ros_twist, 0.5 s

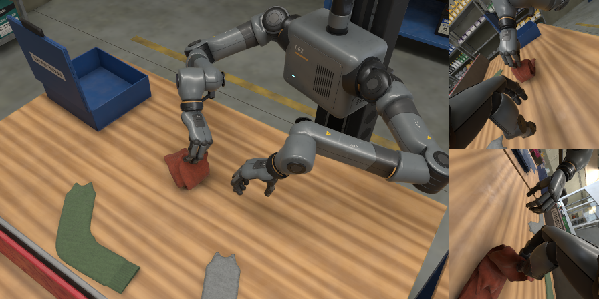R 586 -9 101, 37 -3 -93, 9 100 1, 2, tips 15 33 124, 24 51 125, 6 53 126, -13 48 121. L 523 197 114, -1 0 -100, -45 89 0, 50, tips 17 -14 123, 27 -80 125, 6 -80 124, -16 -80 121. Base. Camera 1040 746 1045, -41 -55 -72, -80 60 -1

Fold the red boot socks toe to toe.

right_twist: {linear: {x: 0.006, y: -0.077, z: -0.061}, angular: {x: 0.09, y: 0.44, z: -0.41}}
right_gripper: {position: 0.000}
right_thumb: {thumb_x: 0.000, thumb_y: 0.000, thumb_z: 0.000}
right_index: {index_x: 0.000, index_y: 0.000, index_z: 0.000}
right_middle: {middle_x: 0.000, middle_y: 0.000, middle_z: 0.000}
right_ring: {ring_x: 0.000, ring_y: 0.000, ring_z: 0.000}
left_twist: {linear: {x: 0.000, y: 0.000, z: 0.000}, angular: {x: 0.00, y: 0.00, z: 0.00}}
left_gripper: {position: 0.050}
left_thumb: {thumb_x: 0.000, thumb_y: 0.000, thumb_z: 0.000}
left_index: {index_x: 0.000, index_y: 0.000, index_z: 0.000}
left_middle: {middle_x: 0.000, middle_y: 0.000, middle_z: 0.000}
left_ring: {ring_x: 0.000, ring_y: 0.000, ring_z: 0.000}
cmd_vel: {linear: {x: 0.000, y: 0.000}, angular: {z: 0.000}}
